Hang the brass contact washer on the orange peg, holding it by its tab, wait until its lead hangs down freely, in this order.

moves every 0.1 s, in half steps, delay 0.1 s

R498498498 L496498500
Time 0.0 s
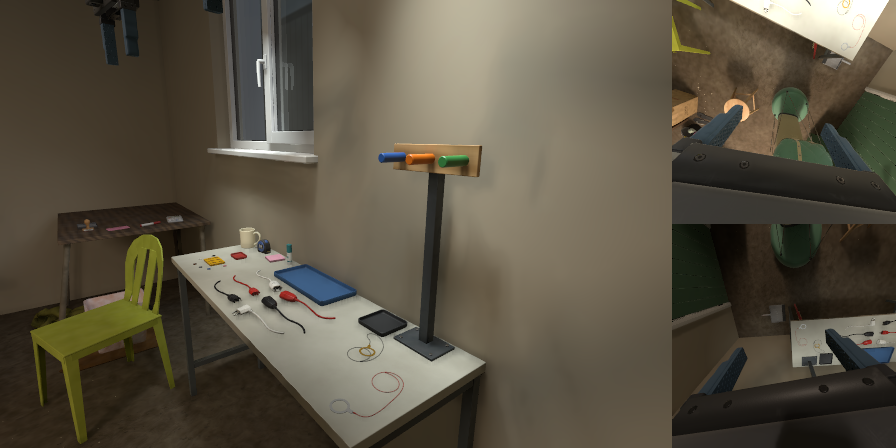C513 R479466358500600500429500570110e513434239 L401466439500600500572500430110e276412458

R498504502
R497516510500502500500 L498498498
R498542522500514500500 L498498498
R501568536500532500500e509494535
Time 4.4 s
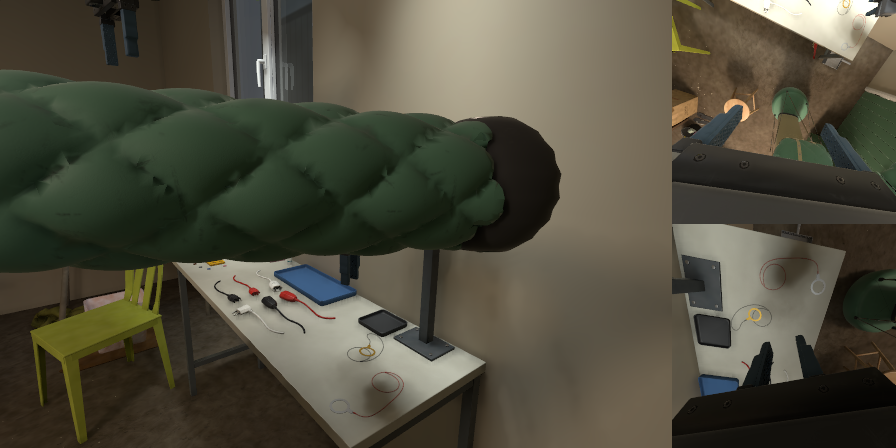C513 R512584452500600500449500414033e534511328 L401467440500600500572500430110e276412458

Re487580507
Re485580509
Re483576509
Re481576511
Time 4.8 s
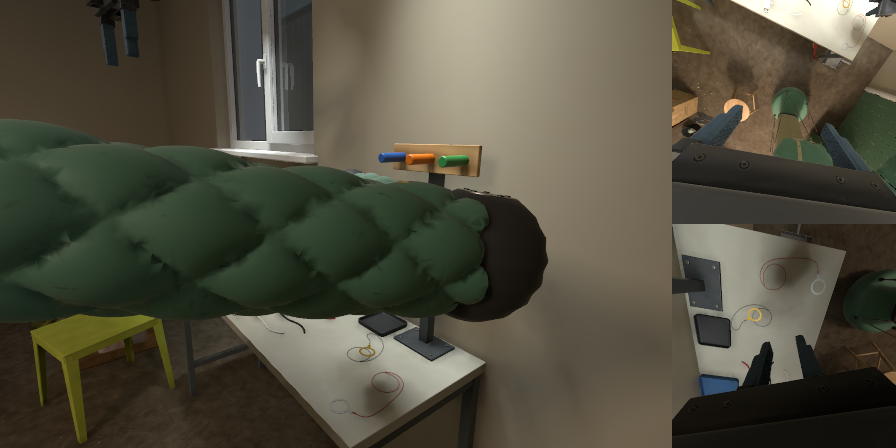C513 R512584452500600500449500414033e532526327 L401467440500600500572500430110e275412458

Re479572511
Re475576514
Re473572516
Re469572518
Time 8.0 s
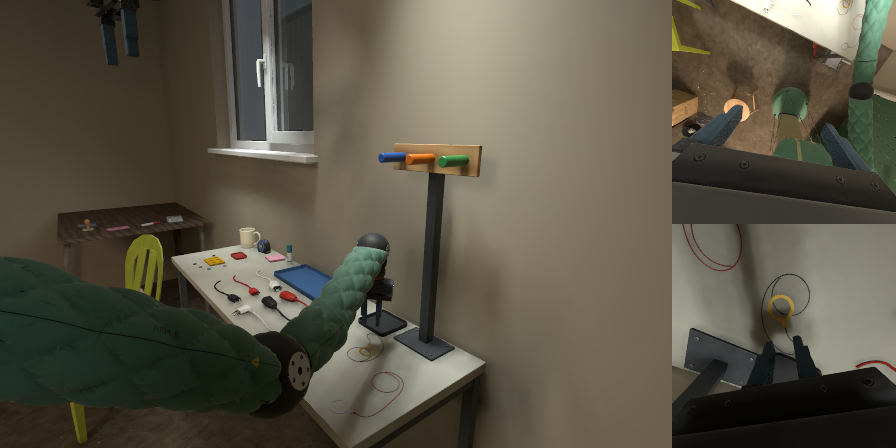C513 R529628482500600500403500524026e479584365 L401467440500600500572500430110e276412458

R500496498500500500484
R500502500
R500510504
R500526506500502500500
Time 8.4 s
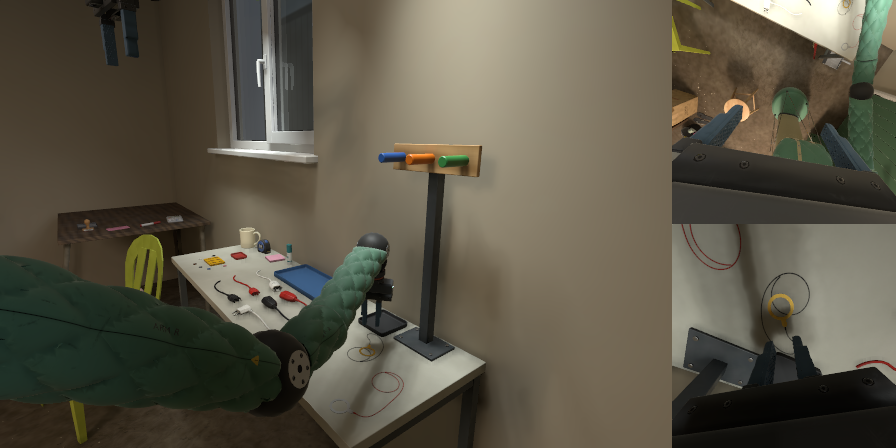C513 R529628482500600500403500524025e479584365 L401467440500600500572500430110e276412458

R499540508
R500550506502502500500
R500548502
R500540498e503480518
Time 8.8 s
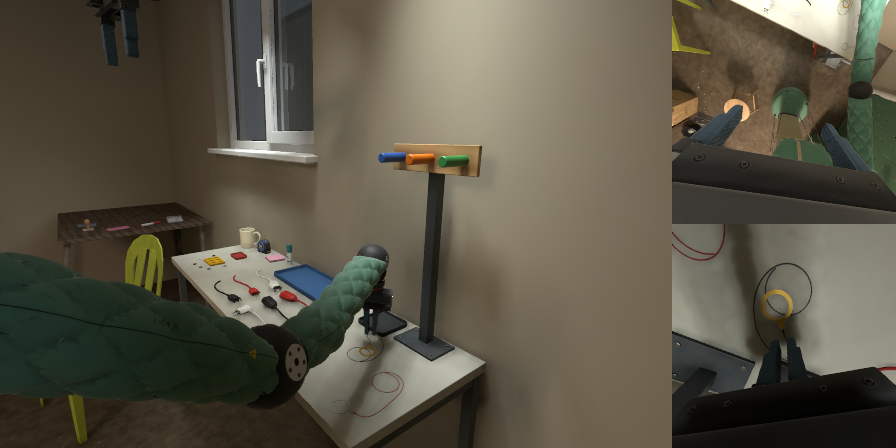C513 R529638484500600500403500526010e477582368 L401467440500600500572500430110e276412458

R498528496e507480517
R500516496
R500508496
R500502498500500500500
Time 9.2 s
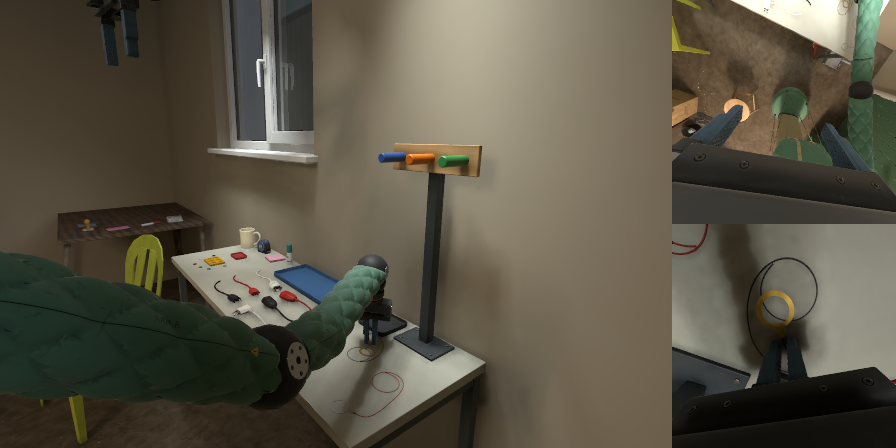C513 R529644484500600500403500526010e478582367 L401467440500600500572500430110e276412458

hold
hold
R500500496500500500490
hold
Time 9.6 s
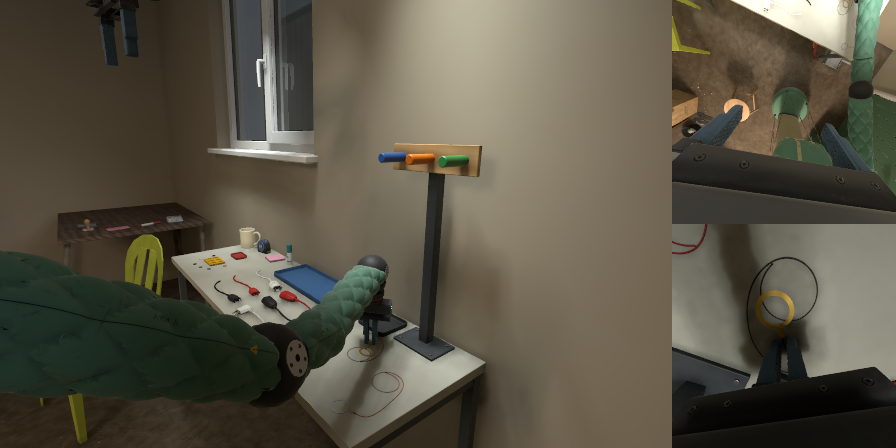C513 R529644484500600500403500526010e478582368 L401467440500600500572500430110e276412458

hold
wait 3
R500496496
R498492496
R495484492500498500500
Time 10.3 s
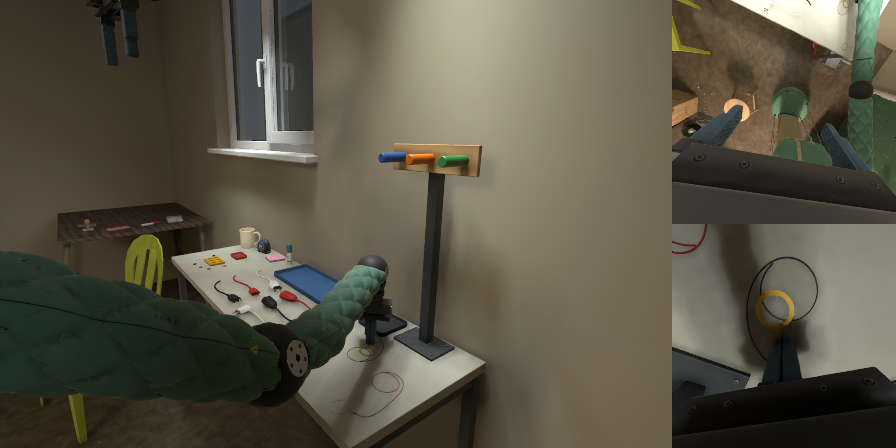C513 R529644484500600500403500526001e478582368 L401467440500600500572500430110e276412458

R489474487500490500500
R477468480502466500500e522500480 L498496494
R466468471502440500500e531506464
R453470456500420500500e532516452
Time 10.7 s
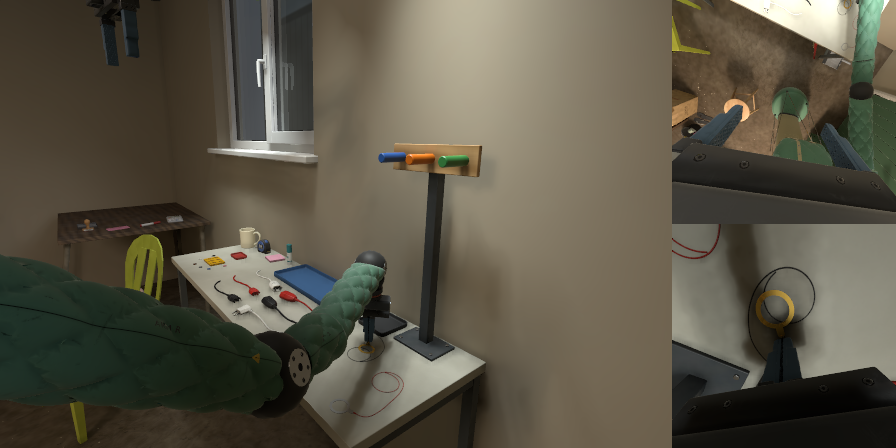C513 R527640483500600500401500516001e480584364 L401467440500600500571500430110e276412458

R441474452500414500500e542512443
R434478447500416502500e544508441
R434484445498422502500e540506445
R432488445498426502500e544496447
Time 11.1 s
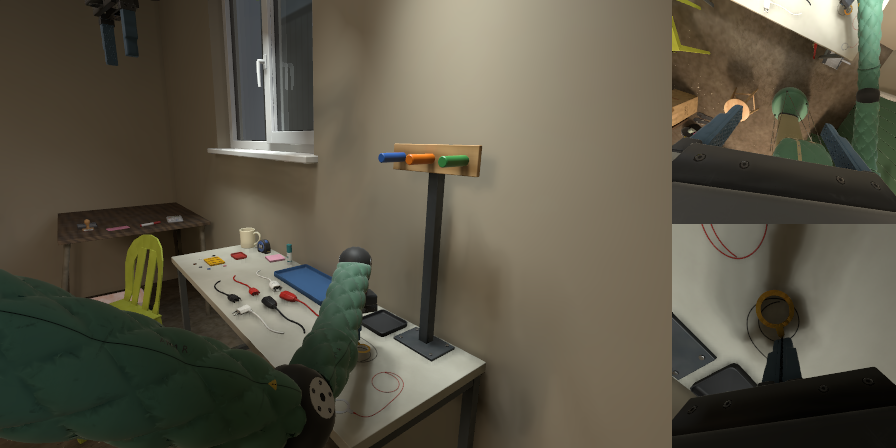C513 R516636474501600501408501460001e489588349 L401466440500600500572500430110e276412458

R434490445500428502500e544492449
R434490443500430502500
R432496445500434502500
R432498445498434502500
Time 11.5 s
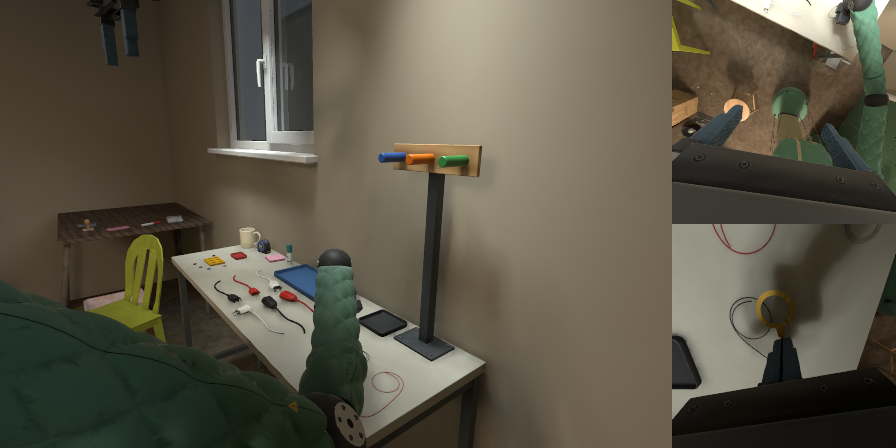C513 R502634463501600500439501420001e498589336 L401466440500600500572500430110e276412458

R434500445498432502500
R434504445500428502500
R434508445500426502500
R434510447500424502500
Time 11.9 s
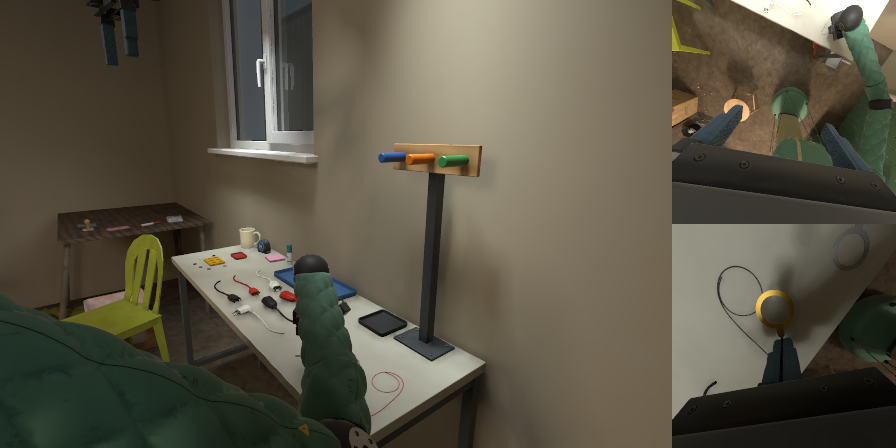C513 R489635452501600500484500401001e502590326 L401467440500600500572500430110e276412458

R436514447500418500500
R439522451500416500500
R451526458498424502500
R464528469498448502500
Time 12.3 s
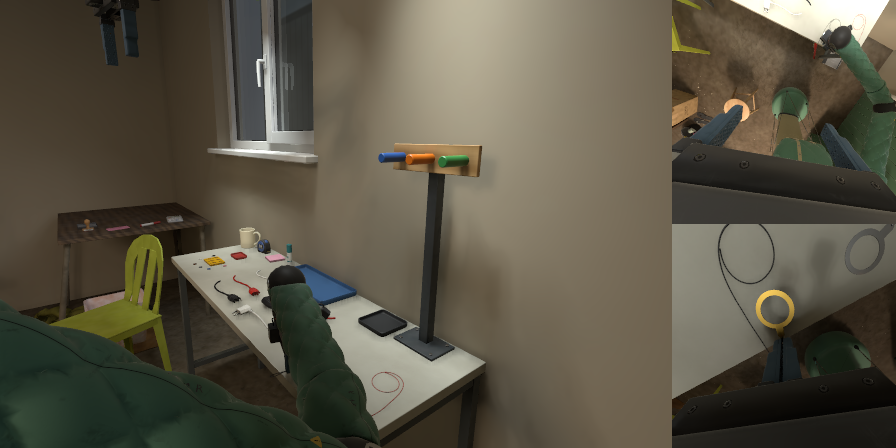C513 R476638442501600501539500408001e507588319 L401466440500600500572500430110e276412458

R481522483500478502500
R491516491
R496508496
hold
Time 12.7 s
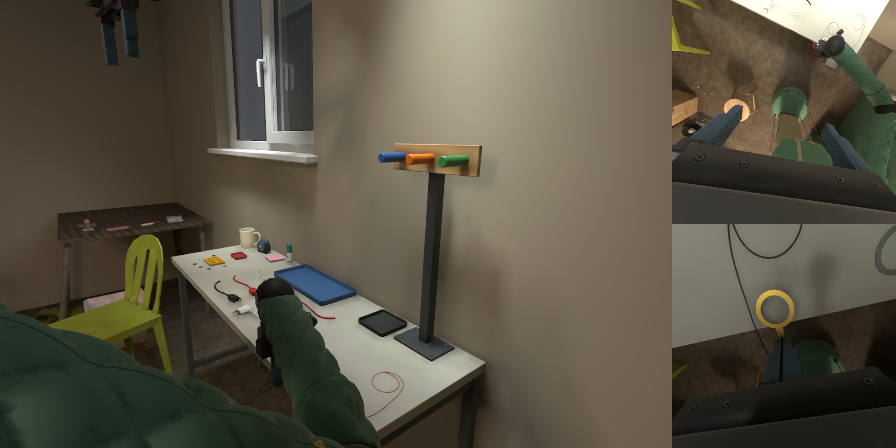C513 R470643437500600500560500420001e507588317 L401467440500600500572500430110e276412458

R500498498
hold
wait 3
R496498500
hold
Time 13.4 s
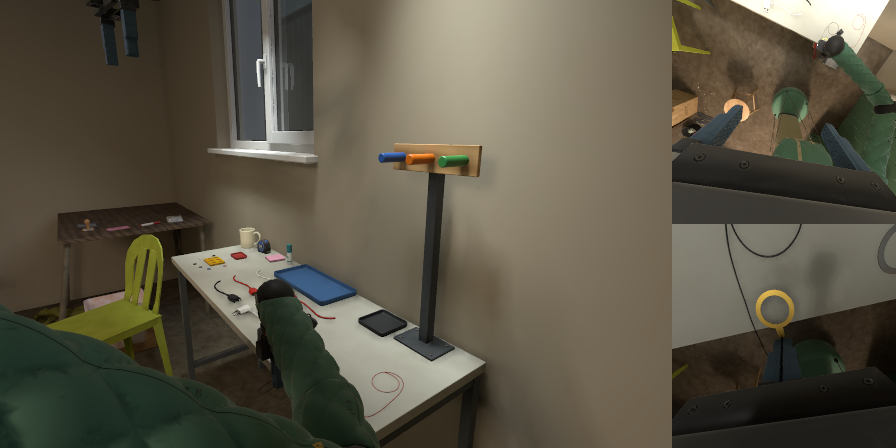C513 R470644438500600500559500419001e507588317 L401467440500600500572500430110e276412458

R498498498
hold
hold
R500498498500500500517
hold
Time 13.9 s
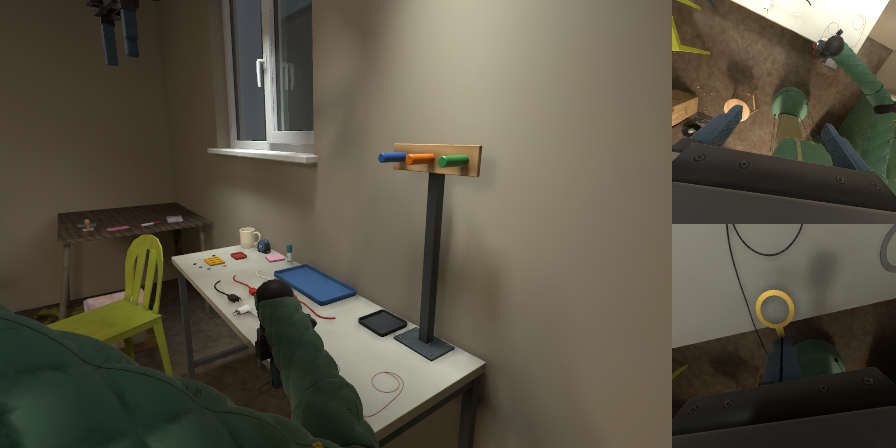C513 R470644438500600500559500419001e507588317 L401467440500600500572500430110e276412458

hold
hold
hold
hold
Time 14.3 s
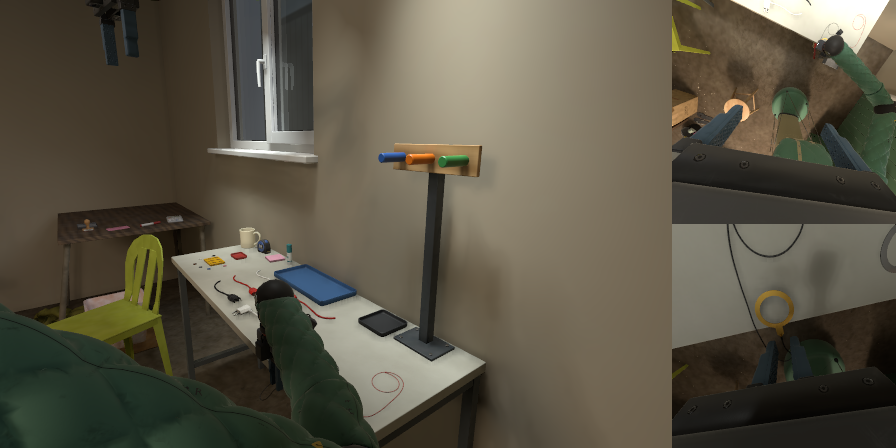C513 R470644438500600500559500419018e507588317 L401467440500600500572500430110e276412458

hold
hold
hold
R506498502
R512502507
